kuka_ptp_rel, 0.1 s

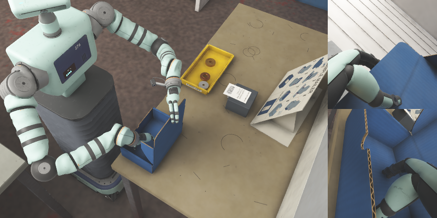R joints 50 43 -64 106 63 -59 38, 445 -52 913, 3 2 -100, 63 78 3, 81, tips 13 -10 102, 18 88 105, 3 90 105. L joints 50 31 -29 101 69 -48 12, 551 -8 1164, 41 -54 -74, -44 59 -68, 57, tips 13 -5 104, 18 -74 105, 3 -74 105. Torso joints 329. Base. Camera 816 -519 2063, -29 48 -83, 85 52 0

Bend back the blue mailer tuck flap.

R: GRIP(71.8)
L: PTP_REL {A1 -2.23, A2 -0.93, A3 0.39, A4 0.48, A5 -1.15, A6 4.72, A7 -3.51}
L: GRIP(56.9)
